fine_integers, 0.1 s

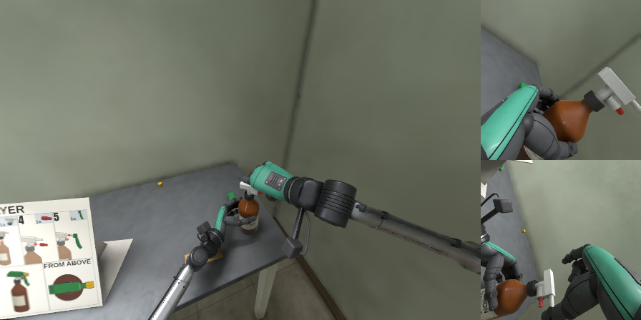R 446 -15 1113, 63 15 -76, 30 85 42, 61, tips 15 -5 124, 15 99 125, 6 44 75, -10 40 66, -21 39 60. L 488 7 968, 43 -90 -8, -90 -43 0, 66, tips 15 -7 124, 21 -88 125, 4 -88 125, -13 -89 122, -28 -84 110. Base. Camera 100 6 1444, 82 6 -56, 7 -100 0
44575,-1476,111349,5788,24121,4185,6113,1493,-491,12443,1495,9861,12532,645,4382,7452,-969,4014,6605,-2091,3937,5978,48817,715,96794,15964,-10096,14748,6625,1550,-668,12418,2077,-8771,12527,404,-8815,12504,-1263,-8888,12156,-2766,-8427,10955,0,0,0

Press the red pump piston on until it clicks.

44566,-528,110545,4468,22892,2053,6112,1505,-506,12406,1499,9864,12531,646,4383,7462,-971,4014,6605,-2065,3940,5994,48818,744,96787,15956,-10075,14740,5124,1657,-4675,11531,2085,-6617,12333,405,-7579,12303,-1211,-8265,12156,-2824,-8228,11014,-1,-10,-1
